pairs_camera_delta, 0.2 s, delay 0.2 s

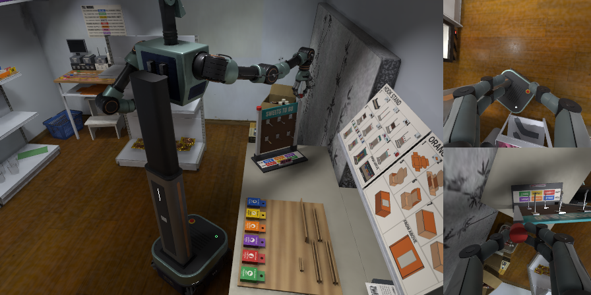R 469 -314 1690, 2 86 51, -93 20 -31, 20, tips 0 -19 145, 12 20 147, -12 18 146. L -439 -63 1778, -29 88 37, 10 -35 93, 39, tips 0 29 146, 12 -28 146, -12 -28 147. Base. Camera 1878, -3 -84 -55

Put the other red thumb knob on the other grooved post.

R: position x=+0 y=+9 z=+5 grip=-15 thumb thumb_x=+0 thumb_y=+10 thumb_z=-4 index index_x=+0 index_y=-10 index_z=-3 middle middle_x=+0 middle_y=-6 middle_z=-2 | L: position x=+0 y=+0 z=+0 grip=+1 index index_x=+0 index_y=+0 index_z=+0 middle middle_x=+0 middle_y=+0 middle_z=+0 | base forward=+0 left=+0 turn_left=+0.0
